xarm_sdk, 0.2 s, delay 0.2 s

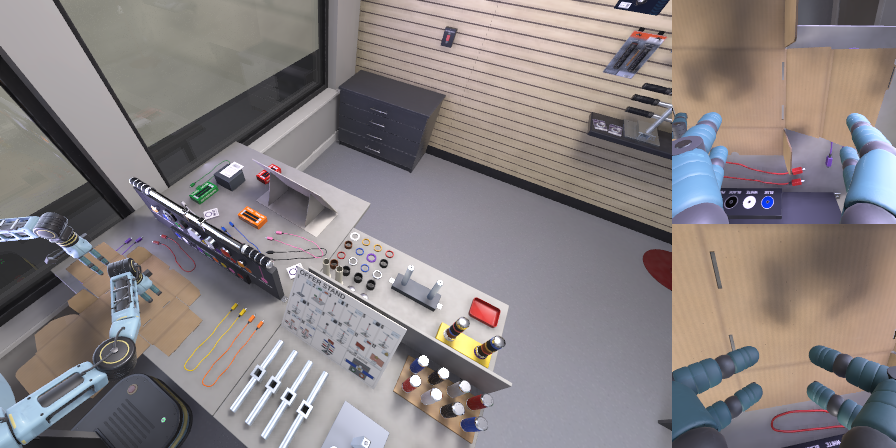R 506 35 847, 1 16 -99, 4 99 16, 38, tips 19 -27 112, 19 27 112, -19 28 112, -19 -27 111. L 471 232 957, 0 0 -100, 0 100 0, 112, tips 19 66 131, 19 -66 131, -19 -66 131, -19 66 131. Base. Camera 481 -839 1930, 53 31 -79, 53 -85 3
right.set_servo_cartesian([505.9, 35.5, 846.7, 170.9, 0.2, 177.5])
right.set_gripper_position(292)
right.move_thumb(18.6, -27.1, 111.7)
right.move_index(18.6, 27.5, 112.0)
right.move_middle(-18.6, 28.0, 112.4)
right.move_ring(-18.6, -27.0, 111.4)
left.set_servo_cartesian([471.3, 232.0, 956.6, -180.0, -0.1, -180.0])
left.set_gripper_position(850)
left.move_thumb(18.6, 65.9, 131.0)
left.move_index(18.6, -65.9, 130.8)
left.move_middle(-18.6, -65.9, 130.8)
left.move_ring(-18.6, 66.0, 131.1)
base.move(0.0, 0.0, 0.0)

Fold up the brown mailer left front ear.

right.set_servo_cartesian([540.4, -14.2, 858.4, 163.3, 0.3, 175.3])
right.set_gripper_position(252)
right.move_thumb(18.6, -27.0, 111.0)
right.move_index(18.6, 26.6, 111.5)
right.move_middle(-18.6, 26.4, 111.1)
right.move_ring(-18.6, -26.7, 111.3)
left.set_servo_cartesian([476.2, 186.9, 930.8, -180.0, 0.0, -179.9])
left.move_thumb(18.6, 66.1, 130.9)
left.move_index(18.6, -66.2, 130.7)
left.move_middle(-18.6, -66.2, 130.6)
left.move_ring(-18.6, 65.7, 130.8)
base.move(0.0, 0.1, 0.0)
